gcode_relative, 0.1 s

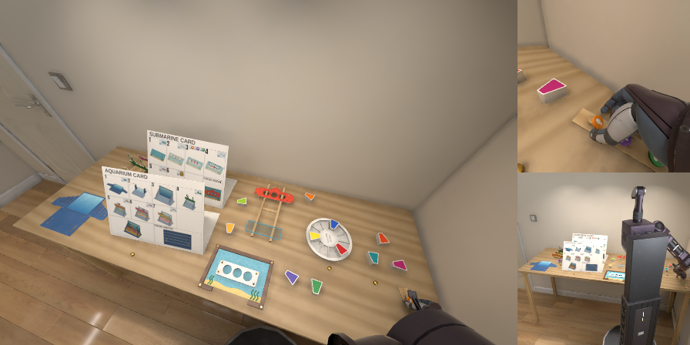R 154 -544 18, 46 -7 -88, -15 -99 0, 20, tips 13 17 104, 13 62 105, 5 37 63, -8 34 55, -18 33 50. Base. Camera 128 -20 764, 69 -14 -71, -21 -98 0

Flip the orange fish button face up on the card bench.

G91 G1 X0.2 Y-0.1 Z-1.2 A0.0 B0.0 C0.0 S20.1
